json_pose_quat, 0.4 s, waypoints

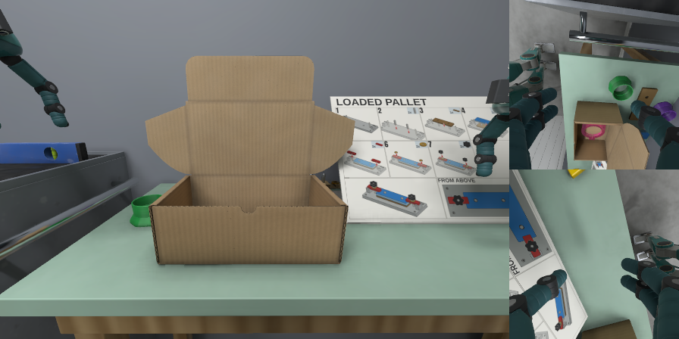R 485 -379 991, -1 1 -100, -96 27 2, 66, tips 0 -42 145, 12 40 146, -12 40 147. L 490 327 1071, 5 -26 -96, 100 6 4, 90, tips 0 54 146, 12 -53 147, -12 -53 147. Base. Head 0 14. Camera 201 0 1071, 97 0 -25, 0 -100 0
{"right": {"position": [0.485, -0.379, 0.991], "rotation": [0.002, 0.605, -0.796, -0.010], "gripper": 0.066, "thumb": [0.000, -0.042, 0.145], "index": [0.012, 0.040, 0.146], "middle": [-0.012, 0.040, 0.147]}, "left": {"position": [0.490, 0.327, 1.071], "rotation": [0.108, 0.681, 0.720, -0.077], "gripper": 0.090, "thumb": [0.000, 0.054, 0.146], "index": [0.012, -0.053, 0.147], "middle": [-0.012, -0.053, 0.147]}, "base": [0.000, 0.000, 0.000], "head": [0.001, 0.251]}

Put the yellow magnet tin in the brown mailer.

{"right": {"position": [0.478, -0.485, 0.976], "rotation": [0.001, 0.721, -0.693, -0.005], "thumb": [0.000, -0.043, 0.145], "index": [0.012, 0.041, 0.146], "middle": [-0.012, 0.041, 0.147]}, "left": {"position": [0.544, 0.278, 1.020], "rotation": [0.177, 0.480, 0.854, -0.096]}, "head": [0.004, 0.251]}
